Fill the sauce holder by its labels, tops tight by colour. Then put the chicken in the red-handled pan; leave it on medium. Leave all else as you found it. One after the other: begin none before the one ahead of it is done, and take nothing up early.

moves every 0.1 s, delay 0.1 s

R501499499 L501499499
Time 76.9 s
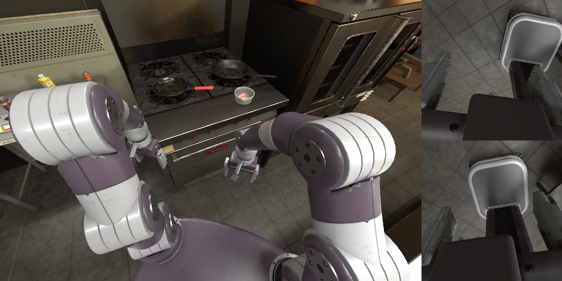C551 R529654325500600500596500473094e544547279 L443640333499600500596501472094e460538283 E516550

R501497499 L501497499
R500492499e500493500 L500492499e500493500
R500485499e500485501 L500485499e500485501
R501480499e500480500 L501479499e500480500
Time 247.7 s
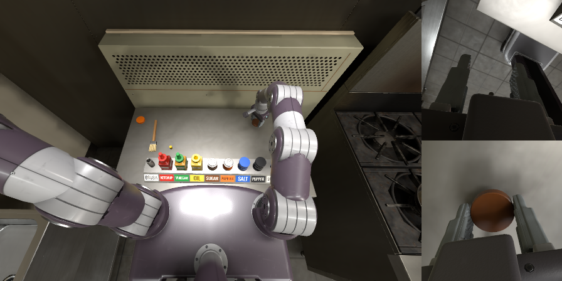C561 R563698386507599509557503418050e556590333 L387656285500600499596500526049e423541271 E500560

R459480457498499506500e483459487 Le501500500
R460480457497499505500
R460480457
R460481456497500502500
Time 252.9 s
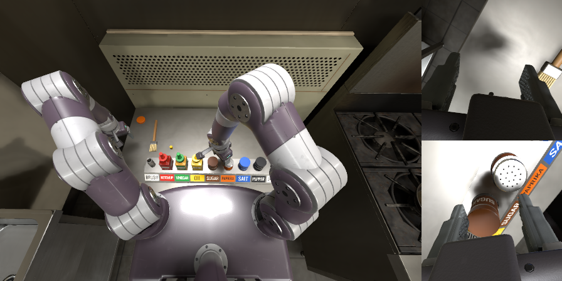C561 R519673322507600504565499424062e528550297 L389683357487597520593505538073e420570313 E500560

R558477495496491505500 L505520559508498501500
R558479492497490504500 L505520559508498501500
R558481489498489502500 L505519556508499501500
R560482487499489500500 L506517551507499501500
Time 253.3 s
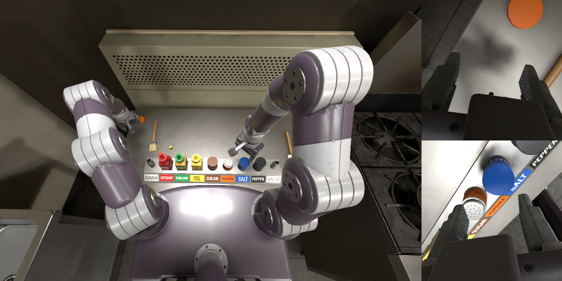C561 R543663319499600500576501435062e547542292 L391692383485595529591502540073e421587325 E500560

R560484485500488499500 L506513538506499500500
R560486483500488498500e524494476 L505508524505500500500
R560488480500488498500 L502502511
R560490477499488498500 L501499503
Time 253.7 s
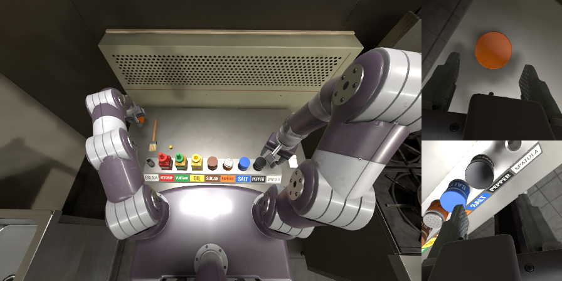C561 R569656313498600501586502449062e558537281 L392696395485593534591500541073e423596329 E500560

R560491476499489498500
R559494474499489498500
R557497471499490498500 L500499499
R555500468499491498500
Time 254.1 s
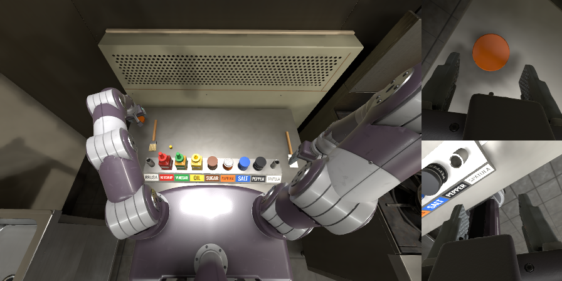C561 R597654301499600501594502465062e568537276 L392696395485593534591500541073e423596329 E500560

R551504464499492498500
R545507463499493499500
R532507471499495499500
R519506480
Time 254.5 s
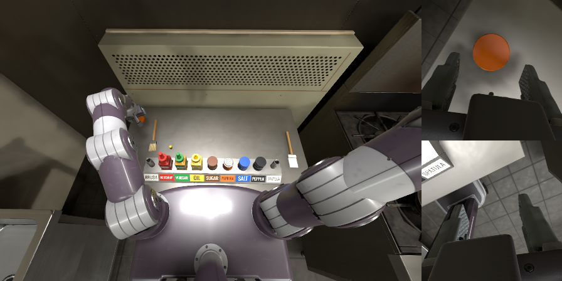C561 R613656289498600501597502474062e579540272 L392696395485593534591500541073e423596329 E500560

R508503489
hold
R500499499499499499500
hold
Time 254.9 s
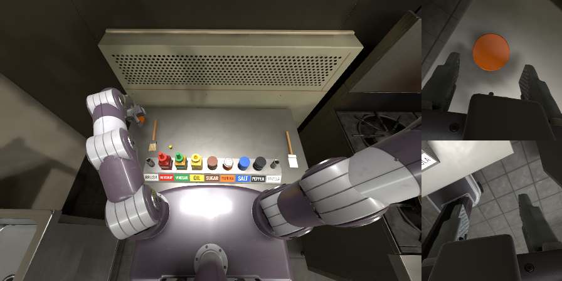C561 R615657286500600500597500475062e581541271 L392696395485593534591500541073e423596329 E500560

hold
hold
hold
L498504502
L496509505
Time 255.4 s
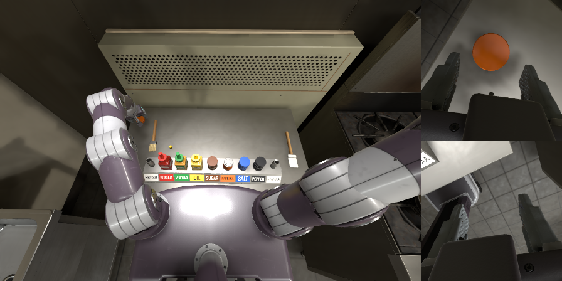C561 R615657286500600500597500475062e580541272 L392697396485593534591500541073e423598329 E500560

R500500499 L495513507
L495514507
L496511507
L498508504500500500460
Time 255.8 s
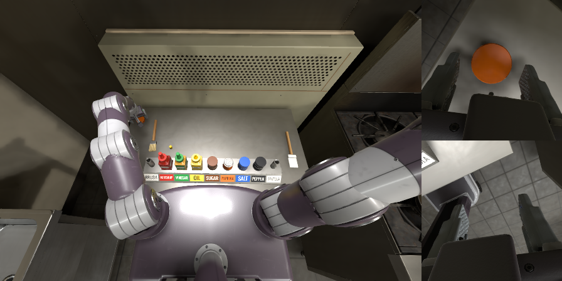C561 R615657286500600500597500475062e581541272 L390702399485593534591500541073e422606330 E500560

L499503502500500501460
L500500500500500501460
L500499499501500500490
L500498499501500500490
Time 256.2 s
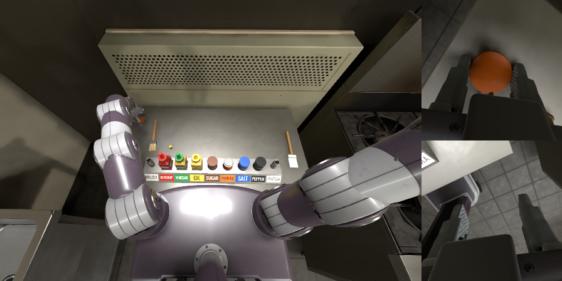C561 R615657286500600500597500475062e581541272 L389704400484593534591501541049e422608331 E500560

L502492498500500500490
L506486496
L519482487498499500500
L534481477497499500500
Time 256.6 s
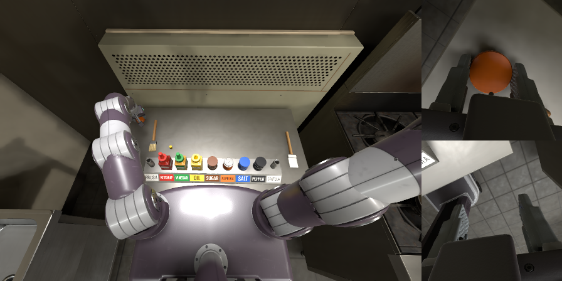C561 R615657286500600500597500475062e581541271 L394699397484593534591501541049e424600330 E500560

L543480472497499500500
L546480470496499500500
L547482469496499500500
L548484469496499500500
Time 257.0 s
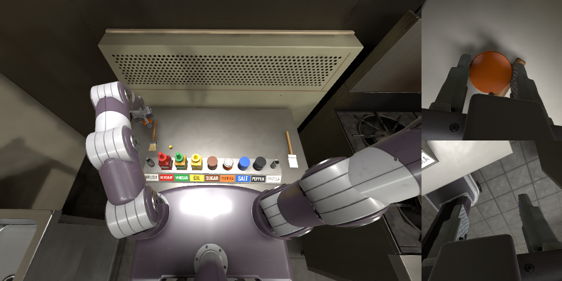C561 R615657286500600500597500475062e580541272 L410692387483594530590503543049e435583327 E500560

L548485469
L548485468497499500500
L548486468497499500500
L548488468497499500500
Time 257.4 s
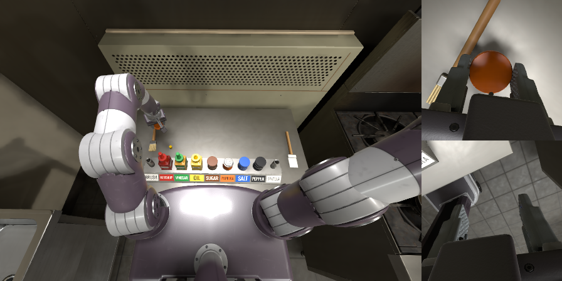C561 R615657286500600500597500475062e580541272 L432685375482595527590505544049e449573319 E500560

L548489469
L548490469498499499500
L548491468
L548492469499499500500
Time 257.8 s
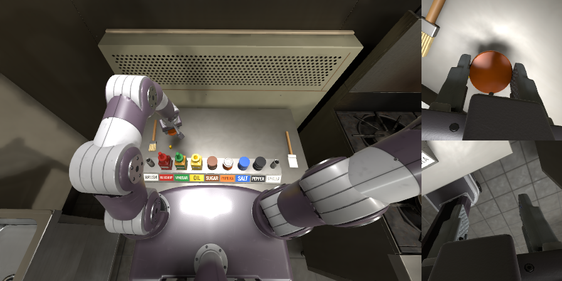C561 R615657287500600500597500475062e580541272 L453680362482595524589506545049e462567309 E500560

L548492469500499500500
L548493469
L548494469501499499500
L548494469
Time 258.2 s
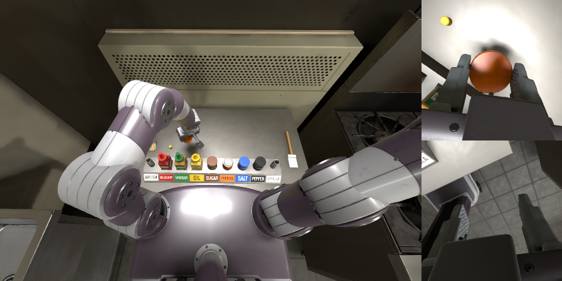C561 R615657287500600500597500475062e580541272 L478677348481595526589506546049e473564298 E500560

L549495470501500500500
L549496470502500500500
L549496470502500499500
L548497470502500498500
